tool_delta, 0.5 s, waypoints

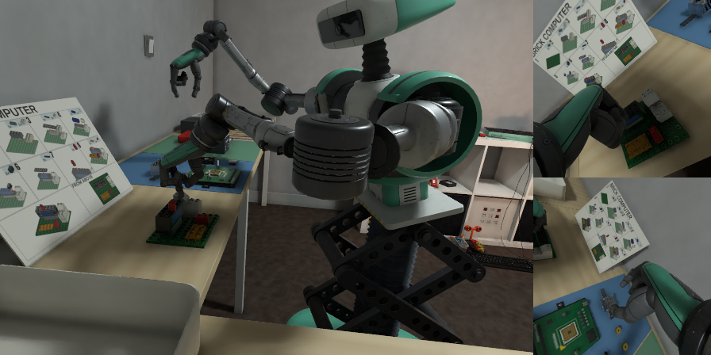R -246 93 1060, 1 100 0, -84 1 -54, 25, tips 15 19 124, 15 74 125, 6 44 74, -10 40 66, -21 39 60. L -180 288 717, 0 100 -1, 99 -1 -14, 0, tips 21 -44 80, 17 -47 124, 6 -44 74, -10 -40 66, -22 -38 60. Base. Camera 379, 2 31 95, 100 -6 0

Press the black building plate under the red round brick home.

R500500499500500501499t500500500i500501500m500500499r500500500l500500500 L513479513501500500500t500500500i500499500m500500500r500500500l500500500 B500500500
